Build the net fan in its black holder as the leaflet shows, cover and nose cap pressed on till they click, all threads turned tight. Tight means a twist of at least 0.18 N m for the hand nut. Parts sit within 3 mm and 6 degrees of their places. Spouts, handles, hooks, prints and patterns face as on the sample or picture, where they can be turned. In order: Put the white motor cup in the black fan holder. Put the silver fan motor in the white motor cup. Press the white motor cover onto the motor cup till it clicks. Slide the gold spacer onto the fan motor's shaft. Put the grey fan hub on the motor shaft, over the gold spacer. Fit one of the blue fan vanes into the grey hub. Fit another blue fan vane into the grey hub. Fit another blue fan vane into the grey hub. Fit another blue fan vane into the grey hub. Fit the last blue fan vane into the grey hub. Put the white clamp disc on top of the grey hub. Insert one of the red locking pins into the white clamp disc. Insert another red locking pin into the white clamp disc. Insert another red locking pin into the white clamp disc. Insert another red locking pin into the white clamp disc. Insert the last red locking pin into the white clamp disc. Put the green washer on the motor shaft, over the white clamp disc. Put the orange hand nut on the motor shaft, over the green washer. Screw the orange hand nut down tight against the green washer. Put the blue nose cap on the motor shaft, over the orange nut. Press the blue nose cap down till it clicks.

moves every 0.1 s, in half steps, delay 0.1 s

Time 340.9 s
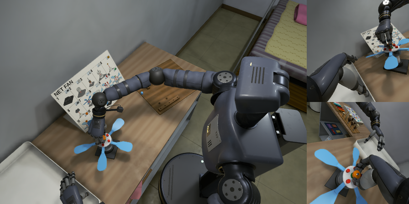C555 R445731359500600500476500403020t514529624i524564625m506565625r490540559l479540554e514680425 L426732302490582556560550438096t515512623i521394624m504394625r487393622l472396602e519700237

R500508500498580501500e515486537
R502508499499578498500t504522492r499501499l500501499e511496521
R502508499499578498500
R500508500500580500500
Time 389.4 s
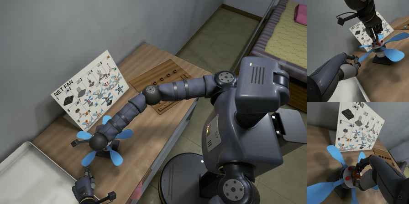C555 R444732358500600500479499598028t514525624i523568625m505569625r490542556l478541551e506673390 L440733306497594535557530423000t533422595i528394624m506460564r490463559l478463555e521692229

R503500501499390498500m501501500r500497504 L550504534467510497500
R503500501499388498500i500501500r500499505 L548506538468512499500
R503500501500386500500t501499500l501500502e524480605 L544512540468510499500
R501498502498386501500r500501503 L533528532477506499500e481496519
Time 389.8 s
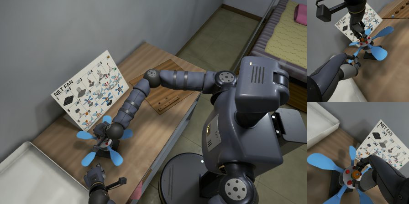C555 R445732359500600501415500553034t514523624i524571625m506572625r490540562l478539556e508670413 L451734311500599512551510415000t533422595i528394624m506460564r490463559l478462555e518687229

R502500499497388499500r500500502l500500502 L522542520488504499500e491506514
R500498500497400499500l500500502e526480561 L511542508
R500500500500414500500 L504532503
R497498499498424501500 L499520498
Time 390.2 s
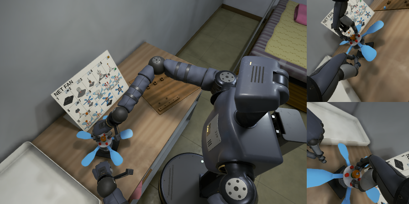C555 R445732359500600501403500476034t515522624i524571625m506572625r490540565l478539558e513666430 L456741316500600500548500412000t533422595i528394624m506460564r490463559l478462555e515688232

R498500501497430499500l500500501 L500512500
R497498504497432499500
R496500502500432500500
R497500499501448502500
